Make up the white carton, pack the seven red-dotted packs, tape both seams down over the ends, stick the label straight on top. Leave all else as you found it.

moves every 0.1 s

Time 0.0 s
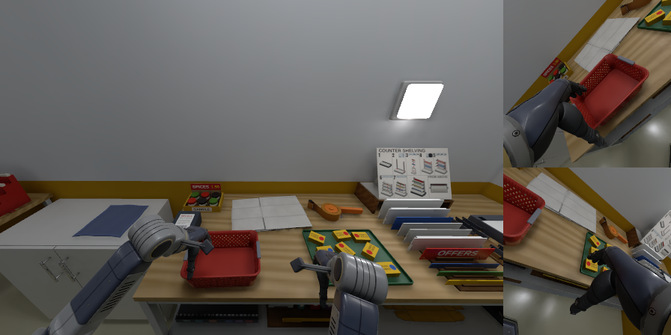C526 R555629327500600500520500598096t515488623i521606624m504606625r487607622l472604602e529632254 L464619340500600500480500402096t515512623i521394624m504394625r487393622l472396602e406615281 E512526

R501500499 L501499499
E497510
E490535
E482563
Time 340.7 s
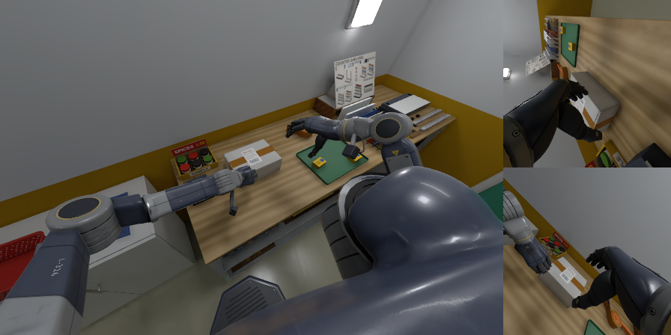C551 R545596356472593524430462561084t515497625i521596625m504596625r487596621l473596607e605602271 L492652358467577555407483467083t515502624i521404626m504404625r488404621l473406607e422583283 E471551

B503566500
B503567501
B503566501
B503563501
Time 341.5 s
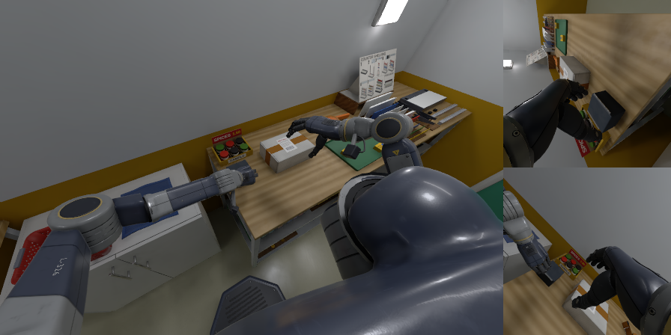C551 R546596356472593525430463561084t515497625i521596625m504596625r487596621l473596607e607602272 L493652359467577555407483467083t515502624i521404626m504404625r488404621l473406607e424583284 E471551

B502534500
B501526500
B500516501
B500507500
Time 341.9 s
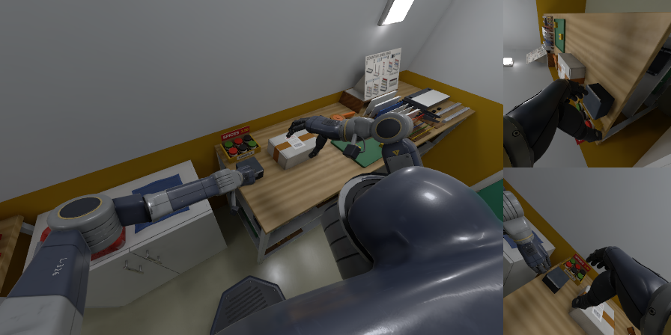C551 R546595356472593525430463561084t515497625i521596625m504596625r487596621l473596607e607602272 L493652359467577555407483467083t515502624i521404626m504404625r488404621l473406607e425583284 E471551

hold
hold
hold
hold
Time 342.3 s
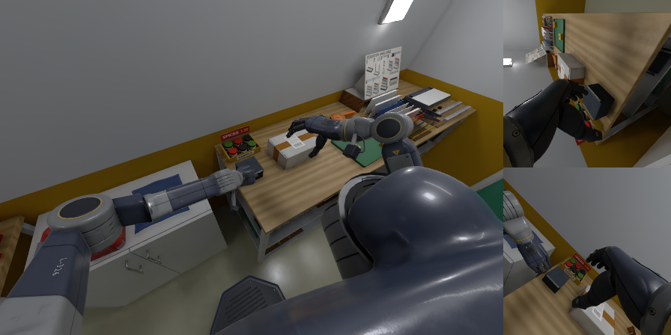C551 R545596356471593524430462561084t515497625i521596625m504596625r487596621l473596607e605602271 L492652358466577555407483467083t515502624i521404626m504404625r488404621l473406607e423583283 E471551

hold
hold
hold
hold
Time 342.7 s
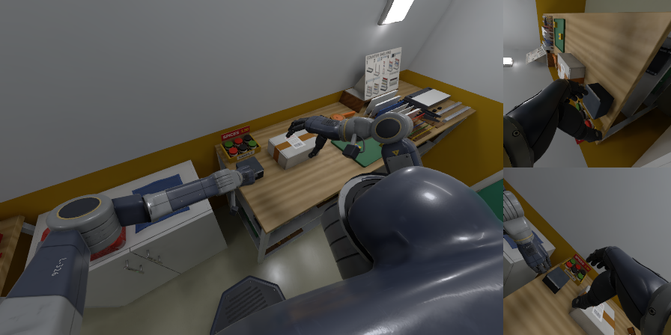C551 R545596356472593525430462561084t515497625i521596625m504596625r487596621l473596607e606602272 L493652359467577555407483467083t515502624i521404626m504404625r488404621l473406607e424583283 E471551

E501500
E513500
E537501
L498499498 E570501
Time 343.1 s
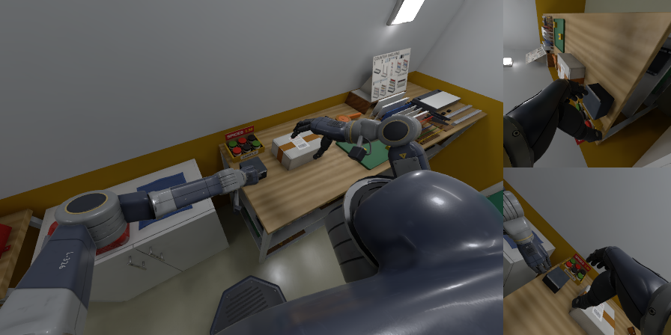C551 R552596353473593526434462565084t515497625i521596625m504596625r487596621l473596607e607602266 L499652359470577556405483472083t515502624i521404626m504404625r488404621l473406607e426583287 E474551

E601502
E625502
E637503
E635503
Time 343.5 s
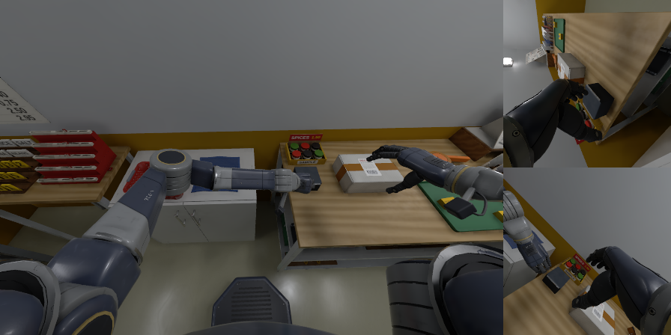C551 R604596316489593536473462589084t515497625i521596625m504596625r487596621l473596607e610602213 L560652346500577564404483521083t515502624i521404626m504404625r488404621l473406607e461582318 E503551

E620502
R498499499 E594502
E559501
hold
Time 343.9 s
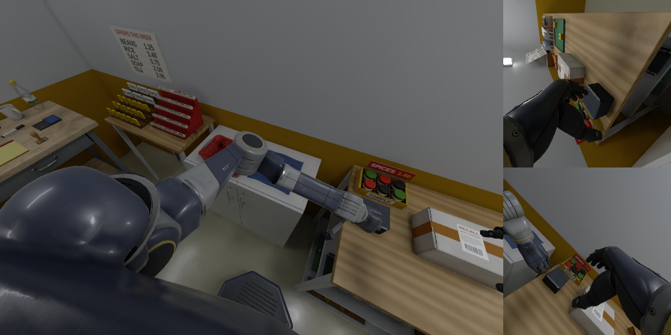C552 R630595265506593537514462592084t515497625i521596625m504596625r487596621l473596607e591602169 L604652311528577557423483561083t515502624i521404626m504404625r488404621l473406607e503582329 E529552

hold
hold
hold
hold
hold
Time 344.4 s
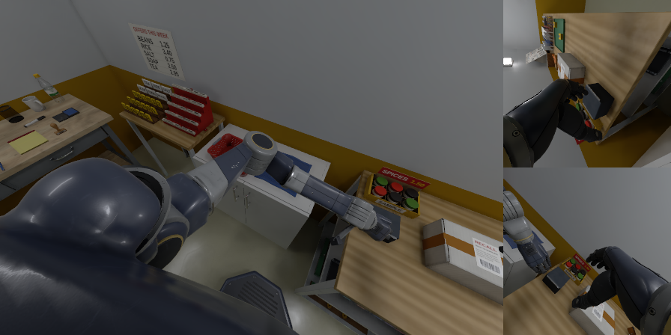C552 R631595260507593537518462591084t515497625i521596625m504596625r487596621l473596607e588602165 L607652307531577556425483564083t515502624i521404626m504404625r488404621l473406607e506582329 E531552

L476500516496491494500t500498500i500501500m500503500r500503500l500504501
L454500532492482488500t500490500i500510500m500510500r500506500l500506502
L445499539490479485500t500494501i500502500m500502500l499500500
L445499539491478485500t501479500i500510501m500505500r500505500l499498499
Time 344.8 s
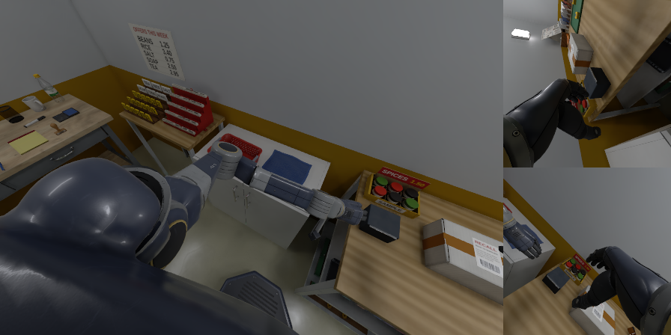C552 R631595260507593537518462591084t515497625i521596625m504596625r487596621l473596607e588602165 L588652320530578555410504543070t515495625i521409626m504409625r488409621l473413610e483595334 E531552

L447499538491478486500t500497500i500503500m500504500r500505500l499498499e425541482
L448499537491478486500i500502499e429535472
L448499536491478486500i500500499l499498499
L449499536491479486500t500490499i500503500m500502500
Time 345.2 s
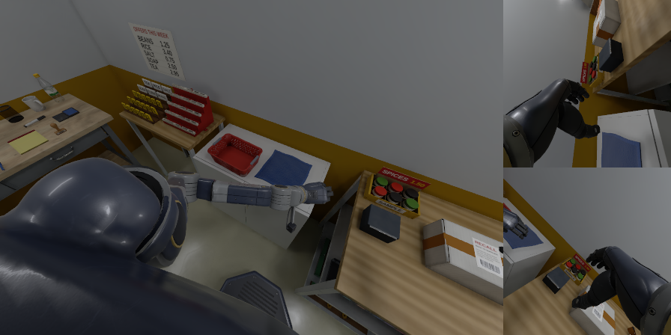C552 R631596260507593537518462591084t515497625i521596625m504596625r487596621l473596607e588602165 L565652337529579553405529509062t515491625i521414625m504414625r488414621l473415610e451612322 E531552

L448500537491479486500t501474496i500510500m500506499
L447500538491479487500t500503500i501500500m501500500l500499500
L447499539490478487500i500497499m500498500
L447500539490478486500i500495500
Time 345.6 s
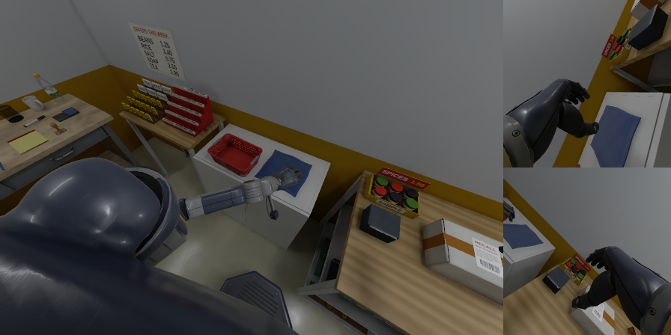C552 R631595260507593537518462591084t515497625i521596625m504596625r487596621l473596607e589602165 L543652354529581551416547474059t515489625i521416625m504415625r488414621l474415610e433620300 E531552

L447500538491479486500l499498499
L447500538491479487500l499498499
L447501537491479487500
L447503537492480488500l500499500
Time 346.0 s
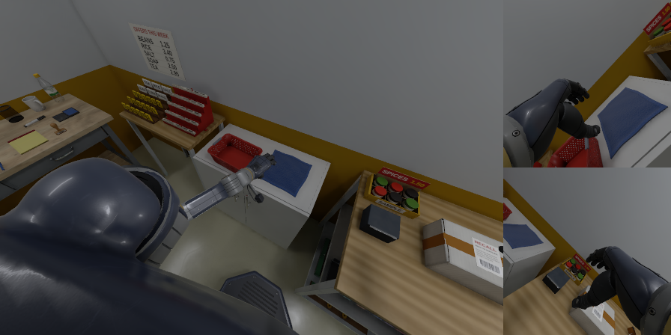C552 R631596260507593537518462591084t515497625i521596625m504596625r487596621l473596607e589602166 L520652371531582549440557443063t515492625i521414626m504415625r488414621l474416611e427622285 E531552

L448508537493484490500l500499500
L450513536495489493500
L451519535497493496500l499498499
L452524534l499498499
